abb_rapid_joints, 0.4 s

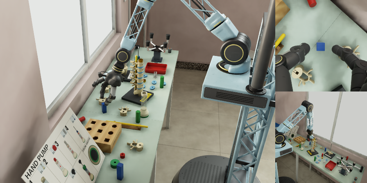R joints 4 44 18 117 -6 -1 57, 707 178 895, 32 26 -91, 70 -71 4, 49, tips 0 -37 176, 30 125 157, 0 35 178, -30 125 157. Torso joints 588. Camera 52 1510 1815, 28 -81 -51, -94 -33 2
MoveAbsJ [4.3,44.4,18.2,117.1,-5.8,-0.7,57.5], vmax, fine, tool0;
g_MoveTo 48.9;
Set_thumb [0.0,-37.3,175.8];
Set_index [30.3,124.7,156.8];
Set_middle [0.0,34.9,178.1];
Set_ring [-30.3,124.7,156.8];
Set_torso [588.3];

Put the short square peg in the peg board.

MoveAbsJ [4.1,46.4,17.8,116.4,-6.1,-1.8,56.9], vmax, fine, tool0;
g_MoveTo 27.4;
Set_thumb [0.0,-24.8,175.8];
Set_index [30.3,124.9,156.7];
Set_middle [0.0,22.7,178.1];
Set_ring [-30.3,124.9,156.7];
